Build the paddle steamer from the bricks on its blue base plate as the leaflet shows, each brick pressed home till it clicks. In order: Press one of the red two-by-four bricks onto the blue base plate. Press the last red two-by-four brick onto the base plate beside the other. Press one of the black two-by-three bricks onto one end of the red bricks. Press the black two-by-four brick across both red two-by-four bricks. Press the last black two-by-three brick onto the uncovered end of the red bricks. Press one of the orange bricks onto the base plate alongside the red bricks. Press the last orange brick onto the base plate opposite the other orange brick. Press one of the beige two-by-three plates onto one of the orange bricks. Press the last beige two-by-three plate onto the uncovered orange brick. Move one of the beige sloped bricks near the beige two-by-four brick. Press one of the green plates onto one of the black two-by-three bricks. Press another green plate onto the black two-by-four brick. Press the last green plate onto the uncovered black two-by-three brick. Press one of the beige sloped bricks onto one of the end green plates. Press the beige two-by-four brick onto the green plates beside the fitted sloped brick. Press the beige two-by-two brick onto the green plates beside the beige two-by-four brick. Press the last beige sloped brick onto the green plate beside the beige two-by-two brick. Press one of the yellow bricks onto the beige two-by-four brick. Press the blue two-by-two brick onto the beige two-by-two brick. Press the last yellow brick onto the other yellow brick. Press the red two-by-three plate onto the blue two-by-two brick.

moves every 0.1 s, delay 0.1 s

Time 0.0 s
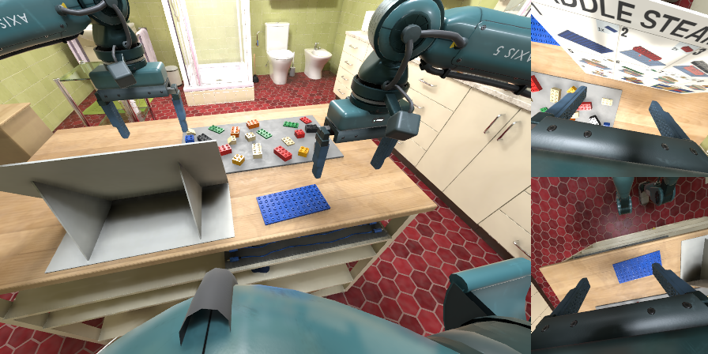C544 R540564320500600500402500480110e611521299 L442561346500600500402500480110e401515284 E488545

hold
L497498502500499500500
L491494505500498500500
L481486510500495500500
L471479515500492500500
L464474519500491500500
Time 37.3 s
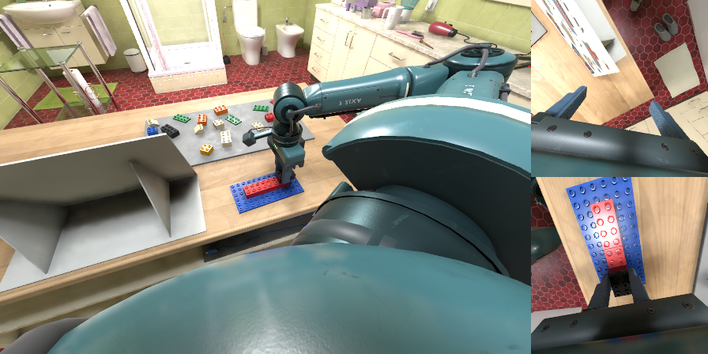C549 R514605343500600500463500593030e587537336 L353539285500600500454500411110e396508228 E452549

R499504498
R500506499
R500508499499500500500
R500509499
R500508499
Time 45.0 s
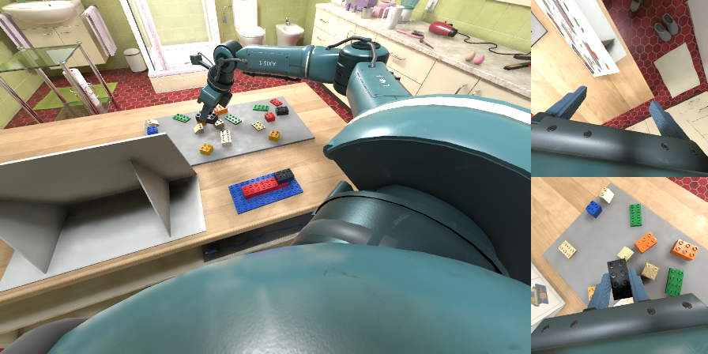C549 R456591395450585514528501596030e548540354 L353539285500600500454500411110e396508228 E452549

R547502471499485499500
R543501466500485499500
R540501462500485500500
R536500458499485500500
R532500454499485500500
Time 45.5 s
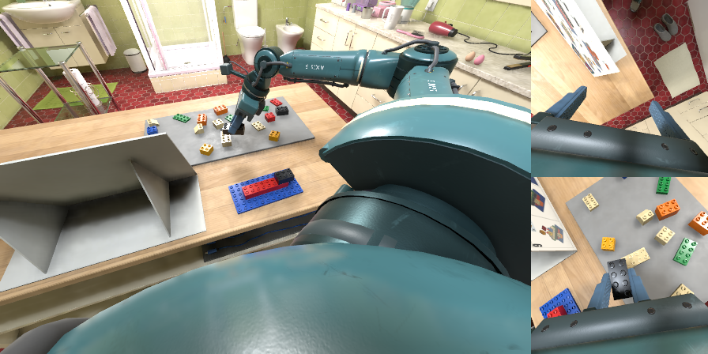C549 R479591378448585501502500600030e572539346 L353539285500600500454500411110e396508228 E452549

R528500452499486500500
R525501450499486500500
R522501448499486500500
R520502448499486500500
R518506451499487500500
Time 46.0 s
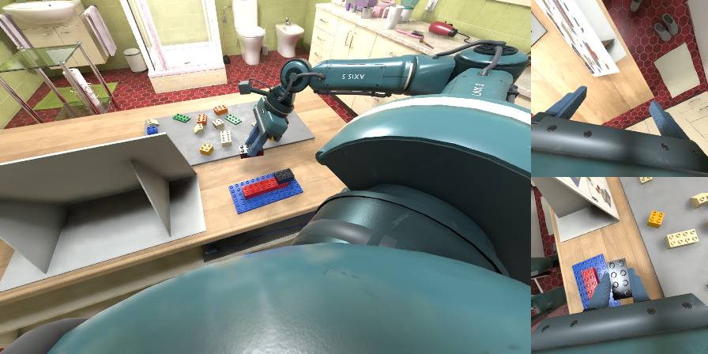C549 R492591352449586488477499597030e589536334 L353539285500600500454500411110e396508228 E452549

R515510458499489500500
R510513471500492500500
R505512484500495500500
R502507493
hold
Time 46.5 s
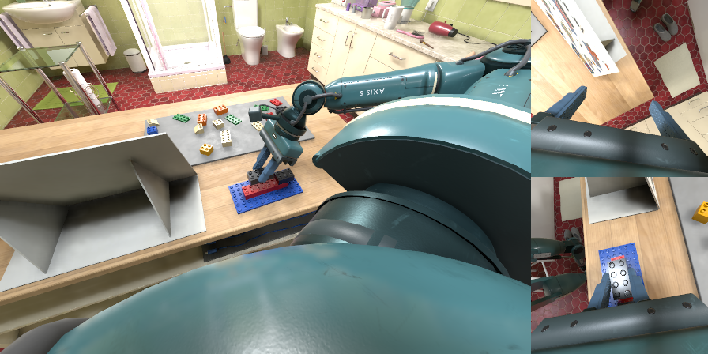C549 R498596336452586481462500593030e595534328 L353539285500600500454500411110e396508228 E452549

hold
R502506501
R504512502500501500500
R506514503e503502498
R507512504e502503498
R505508503
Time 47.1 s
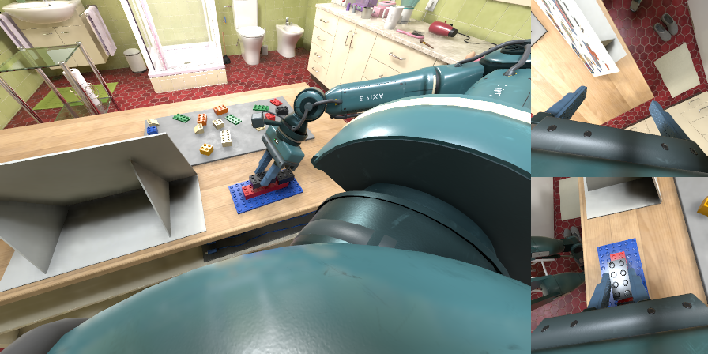C549 R499600336452586481463500593030e595534327 L353539285500600500454500411110e396508228 E452549

R503505501
R501503500
R501502500
hold
R501501500
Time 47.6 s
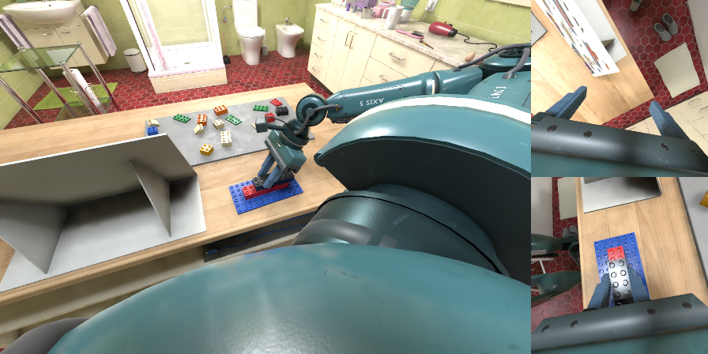C549 R501603337452586481463500593030e596534327 L353539285500600500454500411110e396508228 E452549

R501501500
R501502501
R502502501
R502503501
R502506500500500499500
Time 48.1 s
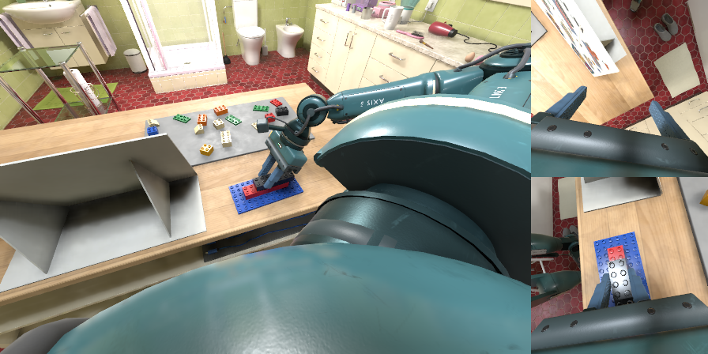C549 R501604337451585481463500593030e596534327 L353539285500600500454500411110e396508228 E452549

R501509500500500498500
R502511500
R502513500
R502513500500500497500
R502513500
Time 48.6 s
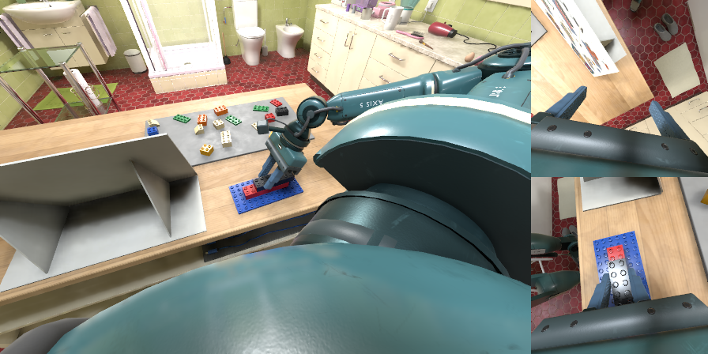C549 R501605338451585481463499593030e596534327 L353539285500600500454500411110e396508228 E452549

hold
hold
R500508499499500498500
R499503498500500499500
R498501498
R498500498500500500514
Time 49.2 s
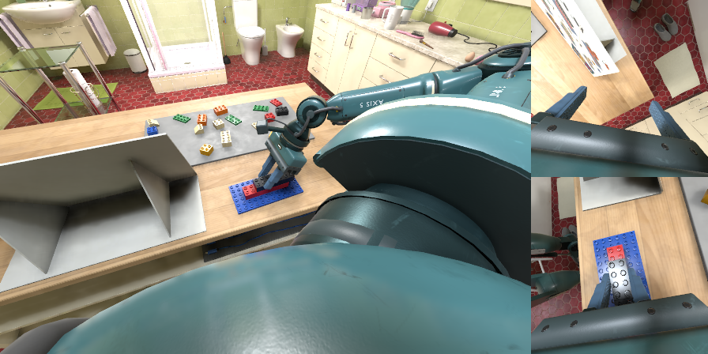C549 R501604337452586482463499593030e595534327 L353539285500600500454500411110e396508228 E452549

hold
hold
hold
R500499500
R500493500500500499500
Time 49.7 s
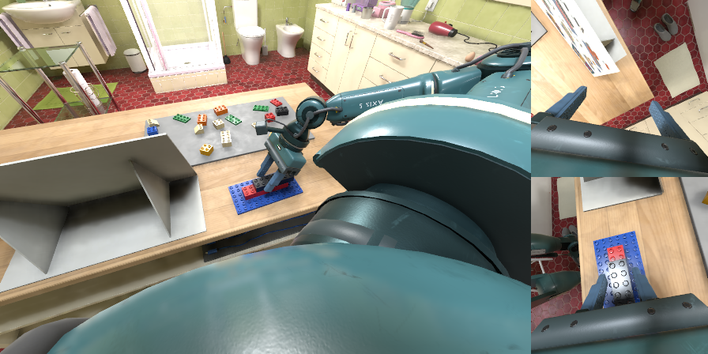C549 R500604337452586481463499593044e595534327 L353539285500600500454500411110e396508228 E452549

R500484500499500498500
R500472501
R500465501500500500500
R501471502
R502482502500500501500
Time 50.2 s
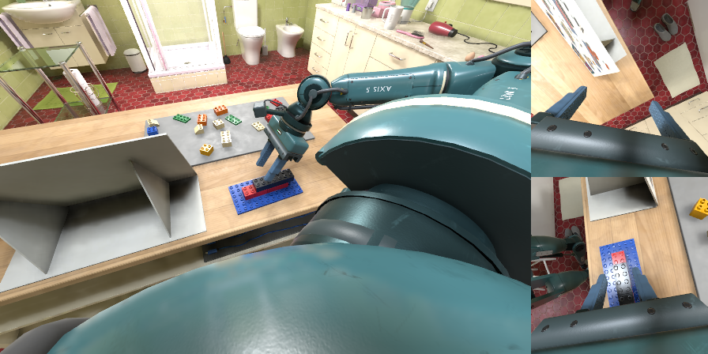C549 R501592337453586481463500593044e597534325 L353539285500600500454500411110e396508228 E452549

R502492501
hold
hold
hold
B499499502
B495495508
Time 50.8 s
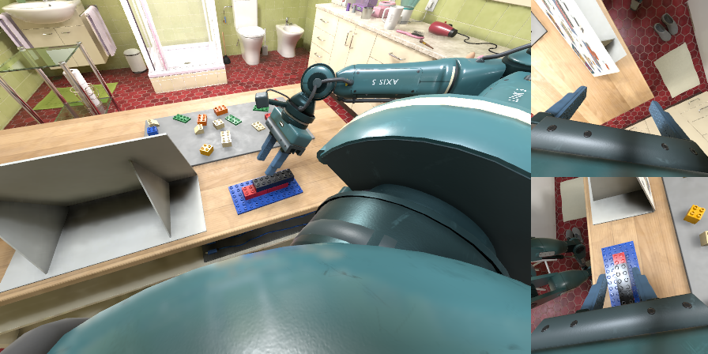C549 R501589337452586481463500593044e598533324 L353539285500600500454500411110e396508228 E452549

B490490518
B485485528
B481480537
B476475545
B472471553
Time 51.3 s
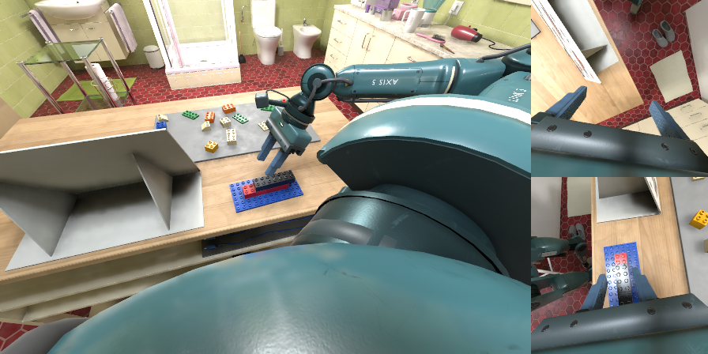C549 R501589337452586481463500593044e598533322 L353539285500600500454500411110e394508230 E452549

B469467559
R500500500 B467464565
B465461569
B464460571
B464459572
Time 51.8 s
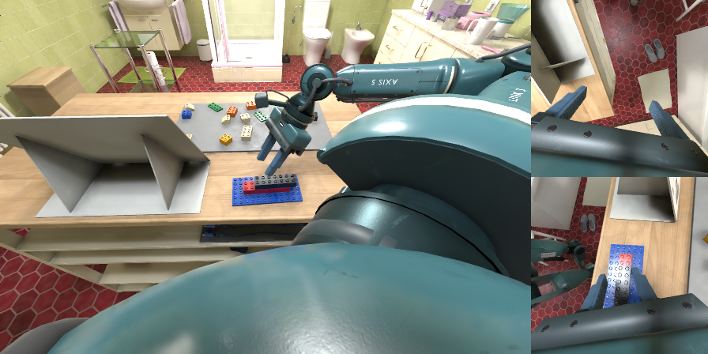C549 R501589337452586481463500593044e598534322 L353539285500600500454500411110e393508230 E452549

B463459573
B464460571
B465462568
B467464565
B470467560
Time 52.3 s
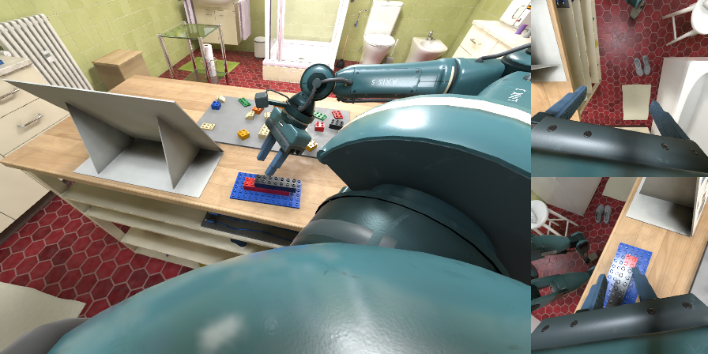C549 R501589337452586481463500593044e598534322 L353539285500600500454500411110e393508230 E452549

B473471553
B476475546
B480479538
B485484529
B490490519
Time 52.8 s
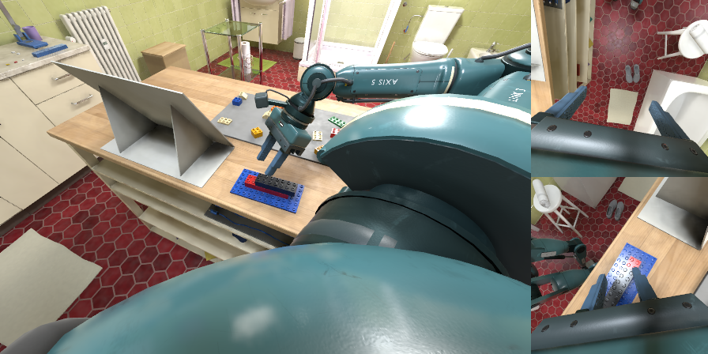C549 R501589337452586481463500593044e597534323 L353539285500600500454500411110e394508229 E452549

B495495509
hold
hold
hold
hold
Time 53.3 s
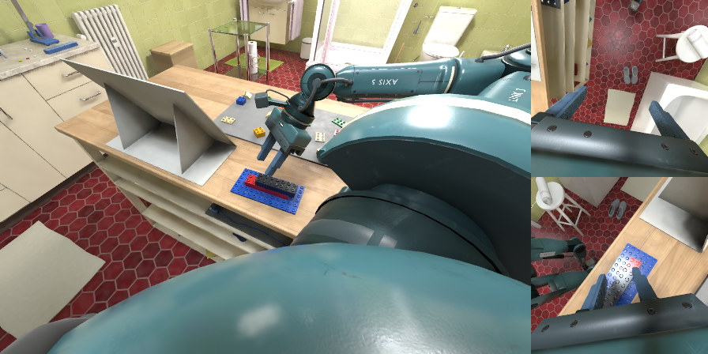C549 R501589337452586481463500593044e598533324 L353539285500600500454500411110e396508228 E452549

R504495503500502500503
R510489507500504499500
R522487516501507498500
R535489524501510496500
R543493529501513496500
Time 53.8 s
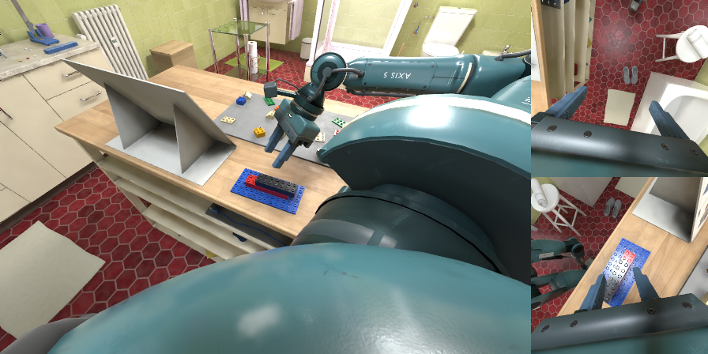C549 R508585342453587485470500595047e601533320 L353539285500600500454500411110e396508228 E452549

R546498531501514495500e515497473
R546500532501514495500
R547501532501515495500
R547501531501515495500
R547501531501515494500e505497487
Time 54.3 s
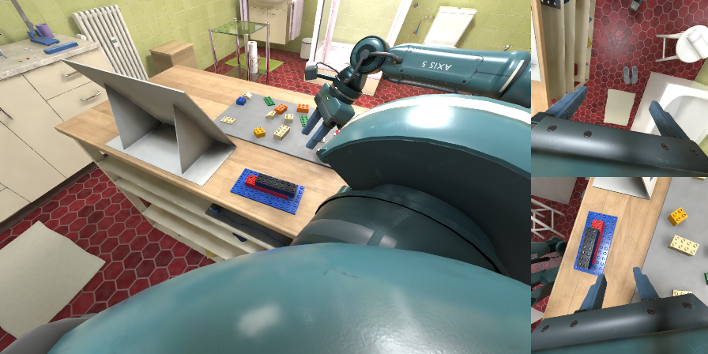C549 R532584358458591498496500600047e608530307 L353540285500600500454500411110e396508228 E452549

R547501532500515494500e502499494
R547501532499515495500
R547501532499515495500
R547502531499515494500
R547504531499515494500e497499507
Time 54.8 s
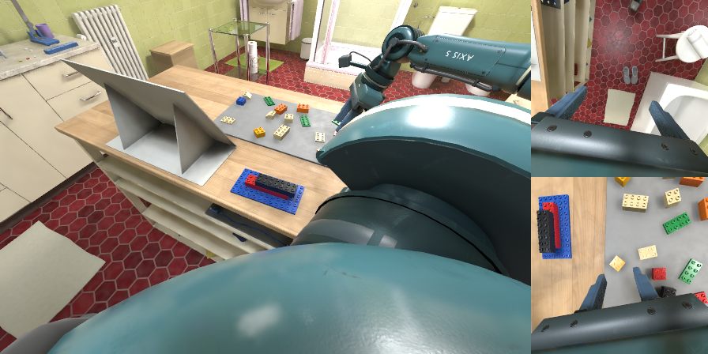C549 R557584374467594507523501597047e609528303 L353539285500600500454500411110e396508228 E452549

R546509531499515495500e496501510
R544516530499515495500e495503513
R540524527499514495500
R533531521499513495500
R525535515499511496500
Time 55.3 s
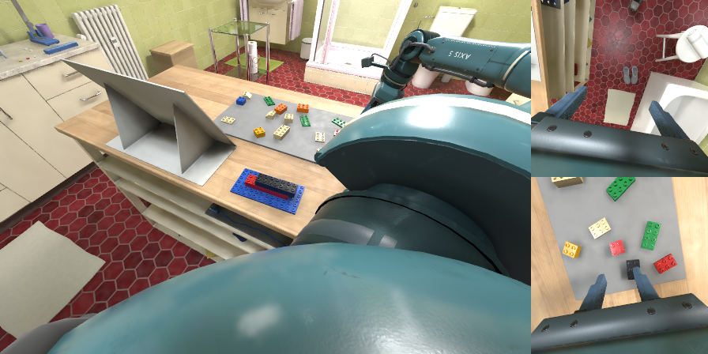C549 R580592389477597512548500588047e606529309 L353539285500600500454500411110e396508228 E452549

R514529509499508497500
R505519504500504498500
R501510501500502499500
hold
hold
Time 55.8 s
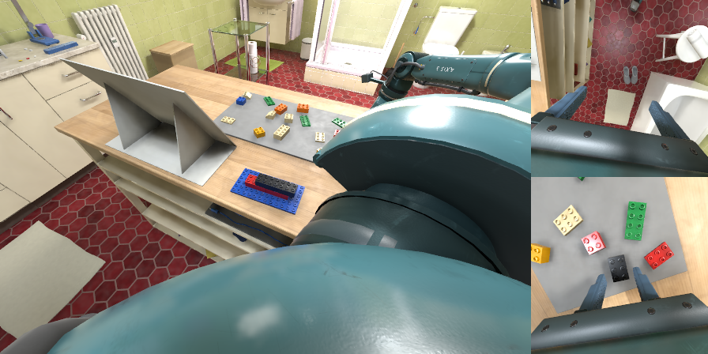C549 R585603392482598512557500582047e604530314 L353539285500600500454500411110e396508228 E452549

hold
R498506500
R497512501500499500500
R498514501
R500511501
R500507500
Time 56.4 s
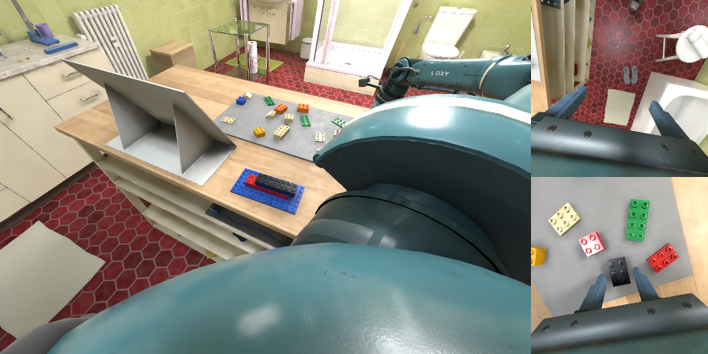C549 R584607393482598512556500583047e603531316 L353539285500600500454500411110e396508228 E452549

R500504500
R500502500
R500501500
R500500500500500500460
R500500499500500500460
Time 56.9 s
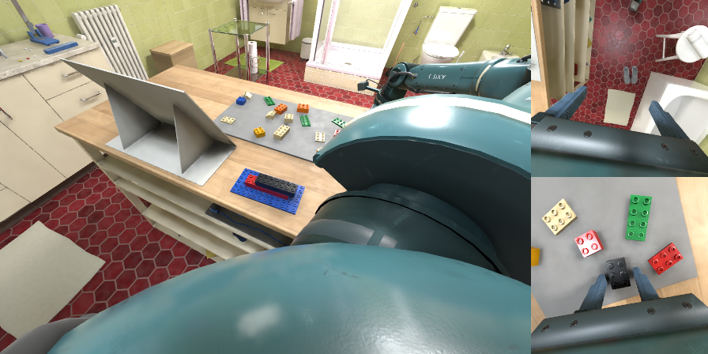C549 R584609393482598512556500583047e603531316 L353539285500600500454500411110e396508228 E452549

R500500500500500500460
R500500500500500500464
hold
hold
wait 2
R500493500
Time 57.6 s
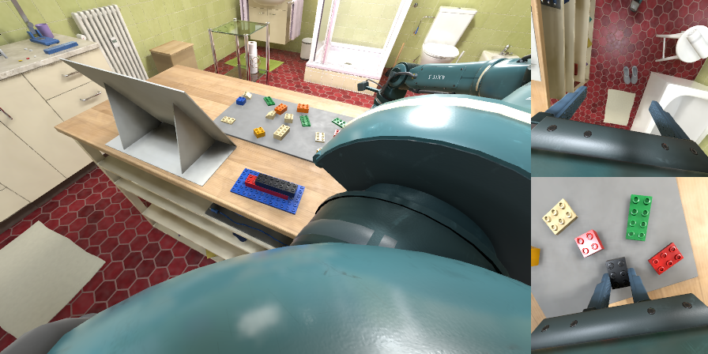C549 R584609393482598512556500583030e603531316 L353539285500600500454500411110e396508228 E452549

R499484500e503499494
R494471497500499500500e505497490
R486463493e506495488
R473467486500498500500
R460478480500497500500
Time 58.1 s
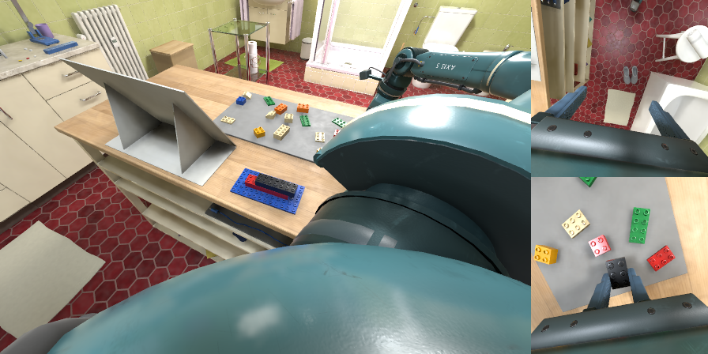C549 R581598391482598512555500583030e605529313 L353539285500600500454500411110e396508228 E452549

R453489476
R452496475499498501500
R451499474499497501500e500500500
R451500474500496501500e498502504
R450500474500497500500e496501508
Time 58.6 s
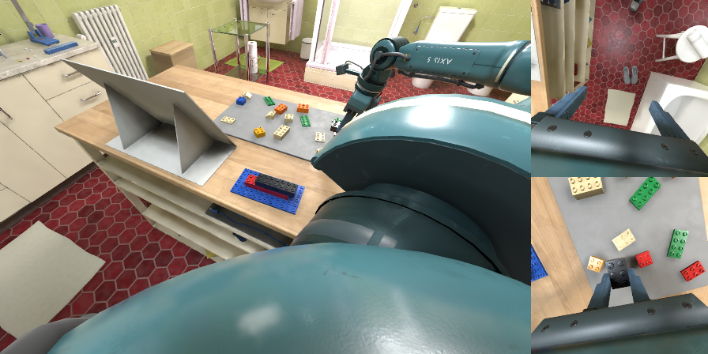C549 R558592379482598511552500586030e606526310 L353539285500600500454500411110e396508228 E452549

R451500474500497500500e494502512
R451500474499497501500
R450499475499497501500
R451500475500497500500
R451500474500496500500
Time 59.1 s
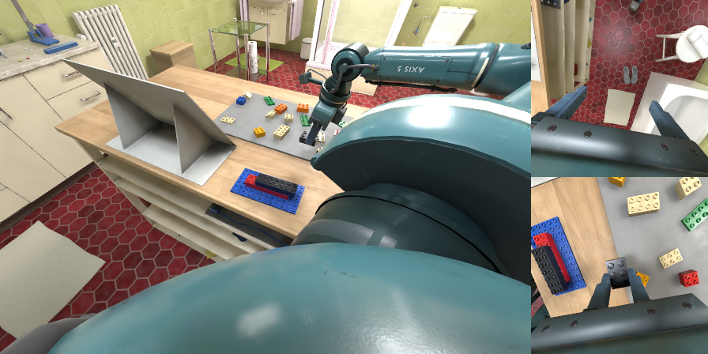C549 R533592366481598510547500588030e602528317 L353539285500600500454500411110e396508228 E452549

R451500474
R451500474500497500500
R451501474500497501500
R452502474499497501500
R456506476499497500500
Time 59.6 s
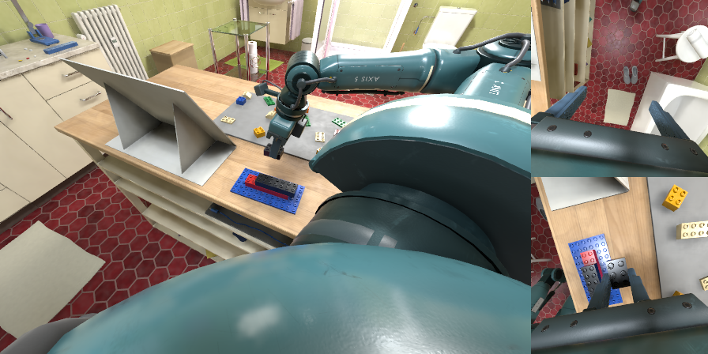C549 R507592353481598509542499591030e590534332 L353539285500600500454500411110e396508228 E452549

R461510479500497500500
R473512486
R486511492
R495507497
hold
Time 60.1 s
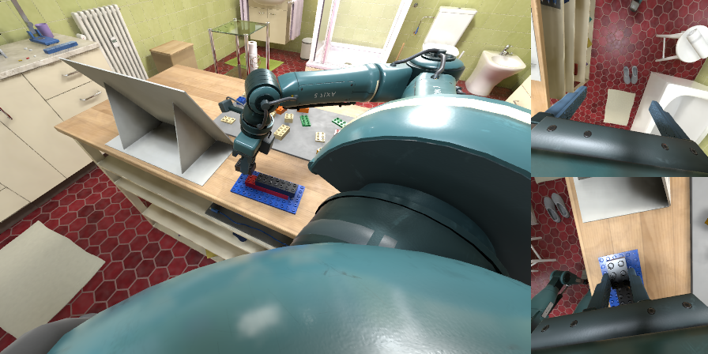C549 R490597344480598508539500592030e575542344 L353539285500600500454500411110e396508228 E452549

hold
hold
R502505500500501500500
R504511500
R507513499500501500500
R507512498
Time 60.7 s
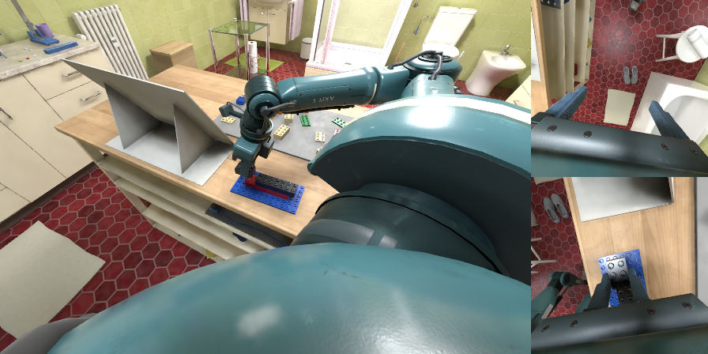C549 R490600344480598508540500592030e576542344 L353539285500600500454500411110e396508228 E452549

R505508498
R502505499
R501503500
R501502500
hold
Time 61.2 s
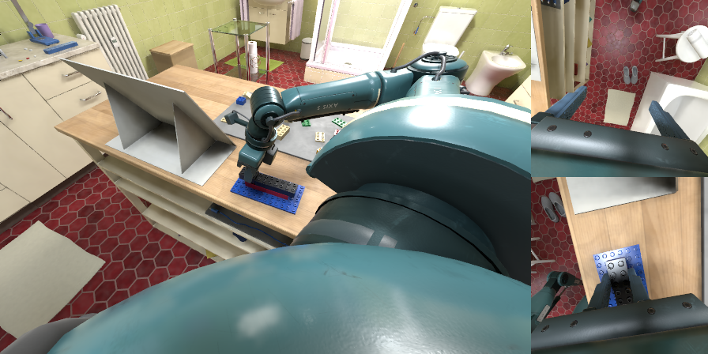C549 R492604343480598509540500592030e577542343 L353539285500600500454500411110e396508228 E452549

R501501499
hold
R501501499
R501502500
R502503500
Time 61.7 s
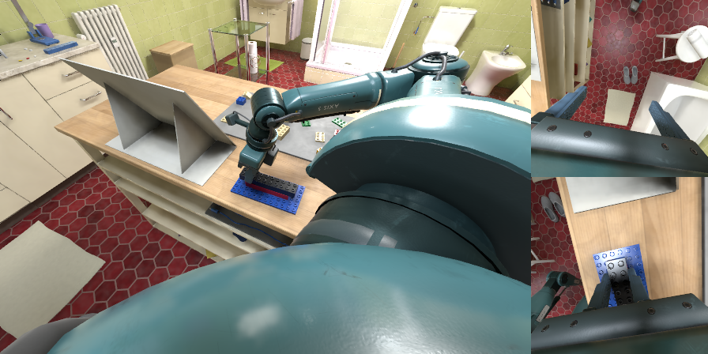C549 R493604343480598509540500592030e578542342 L353539285500600500454500411110e396508228 E452549

R502505500499500499500
R501507500
R501509500
R501509499
R502509499
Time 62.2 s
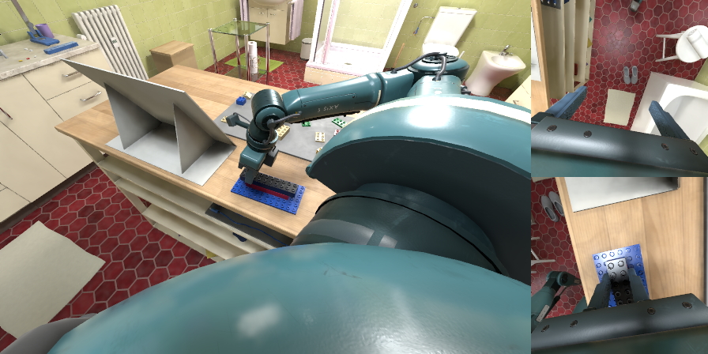C549 R493605343480598508540500592030e578542343 L353539285500600500454500411110e396508228 E452549

R502510499499500499500
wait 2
R500506500
R498502500499500499500
R497501501
R498500501499500500514
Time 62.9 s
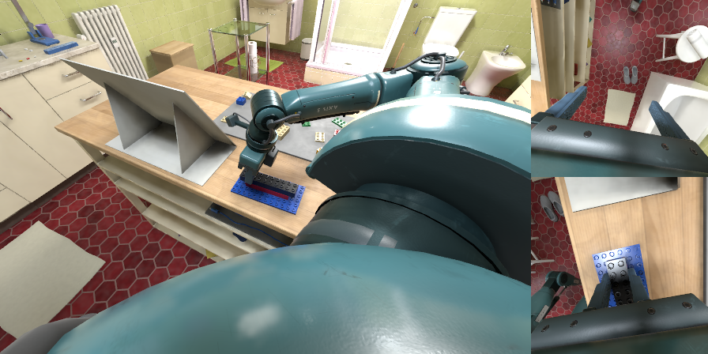C549 R492605343481598509540500592030e577542343 L353539285500600500454500411110e396508228 E452549

R499500500
hold
R500500500500500500500
R500499500
R500493500
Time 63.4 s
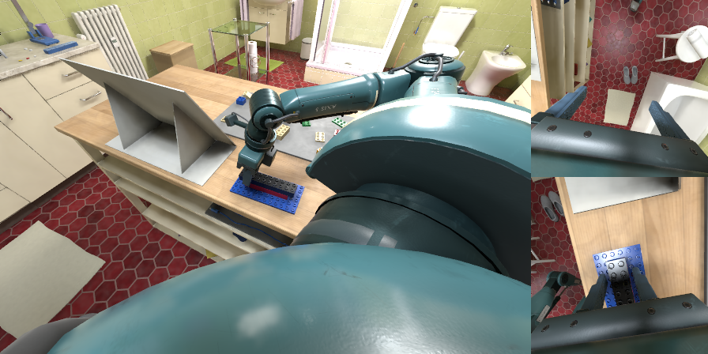C549 R492605343481598508540500592044e577543343 L353539285500600500454500411110e396508228 E452549

R501485502500500499509
R507477513500501500500
R513475527500502501500
R520481539501503502500
R523491546501504502500
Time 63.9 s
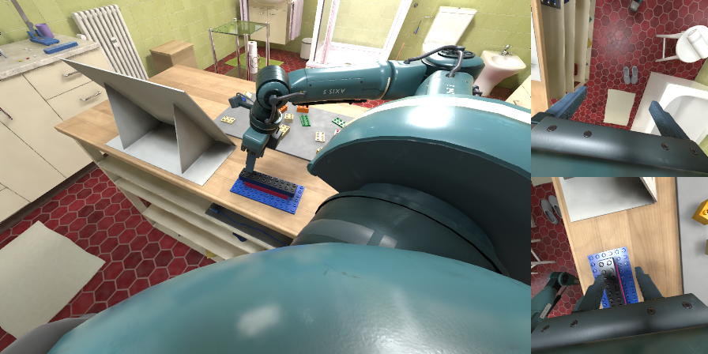C549 R496595350480598509542500591053e580540341 L353539285500600500454500411110e396508228 E452549

R524497551501504503500
R523500552501504503500
R521500553502504502500
R519500553502504502500
R517501554502504503500
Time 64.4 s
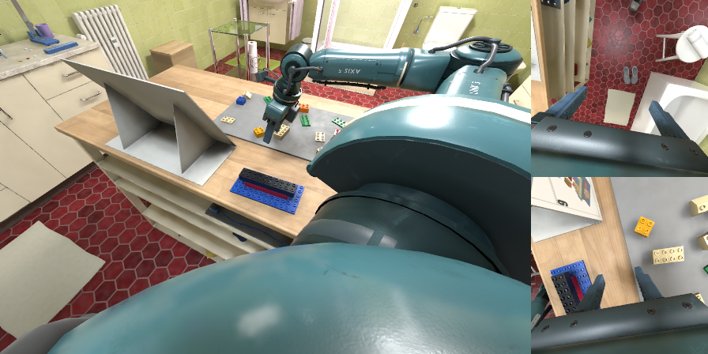C549 R508594377476596512548501588053e587536336 L353539285500600500454500411110e396508228 E452549

R515501554502504503500
R512500555502504502500
R510500556503504502500
R507500556503504502500e477508516
R505500556503504502500e472506518
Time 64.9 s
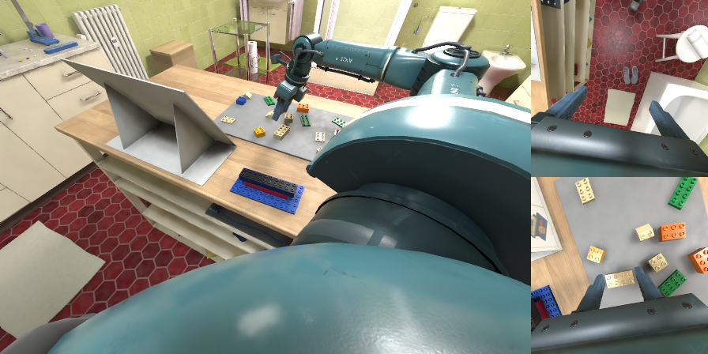C549 R515594406472595516554501584053e581539340 L353539285500600500454500411110e396508228 E452549

R503501557503504502500
R502504556502504502500
R501510548502503502500
R500515540502503501500
R500518527502502500500
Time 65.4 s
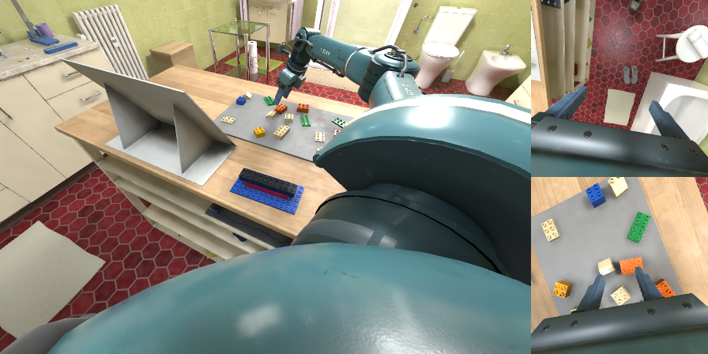C549 R517597433469593520559502581053e561544350 L353539285500600500454500411110e396508228 E452549

R499517514502501500500
R499511505502501500500
hold
hold
R500507500
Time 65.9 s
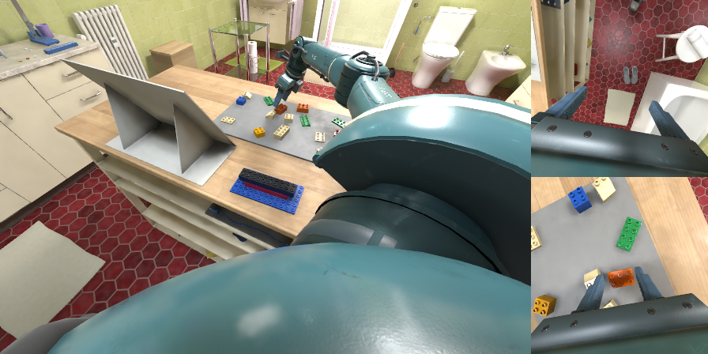C549 R517603438469592523561501580053e550547353 L353539285500600500454500411110e396508228 E452549

R500513501
R500513501
R500509500
R500506499
R500504500
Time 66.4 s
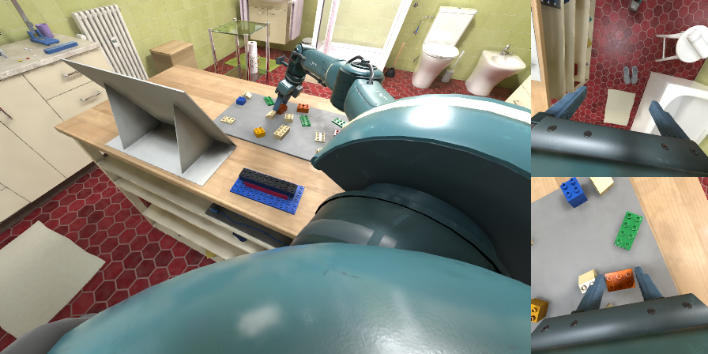C549 R517608438469592523561501579053e549549353 L353539285500600500454500411110e396508228 E452549

hold
hold
hold
R500500500500501500460
R500500500500501500460
R500500500500500500460
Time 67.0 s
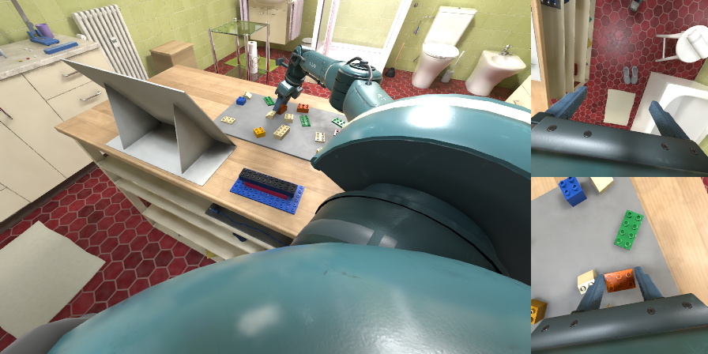C549 R517609438469592523561501579052e548549353 L353539285500600500454500411110e396508228 E452549

R500500500500500500490
R500500500500500500490
R500500500500500500490
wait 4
R500492500
R500483499500499500500
